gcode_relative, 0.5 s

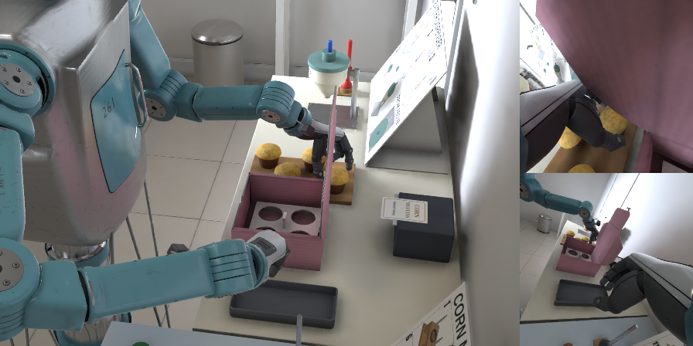R 408 -226 989, -9 32 -94, 52 82 23, 25, tips 15 26 125, 21 67 125, 4 67 126. L 515 231 879, 25 -23 -94, -67 -74 0, 46, tips 15 -5 124, 15 -88 126, 6 -44 75. Base. Camera 518 -1046 1785, -11 81 -58, 99 13 0

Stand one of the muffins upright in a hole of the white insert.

T1 G91 G1 X0.0 Y0.0 Z0.0 A0.0 B0.0 C0.0 S25.5
T2 G91 G1 X0.6 Y-1.0 Z-7.9 A0.0 B0.0 C0.0 S41.0
T2 M100 (thumb) 0.1 -5.1 0.0
T2 M100 (index) 0.0 3.2 0.0
